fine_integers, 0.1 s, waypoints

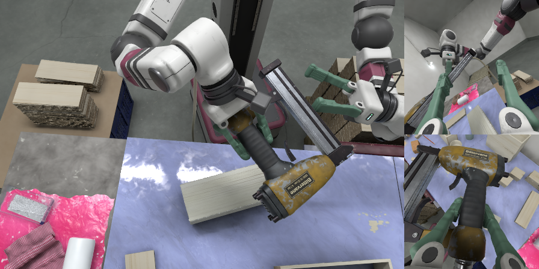R 524 -240 343, 57 32 -75, 30 -94 -18, 35. L 451 -84 355, -46 -86 20, -86 38 -36, 94. Camera 697 -394 885, -37 12 -92, 28 96 1
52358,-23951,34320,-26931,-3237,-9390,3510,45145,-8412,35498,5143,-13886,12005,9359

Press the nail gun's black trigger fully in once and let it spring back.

54111,-15779,37551,-25331,-5100,-9404,0,46086,-4553,36735,5206,-10555,12342,9100
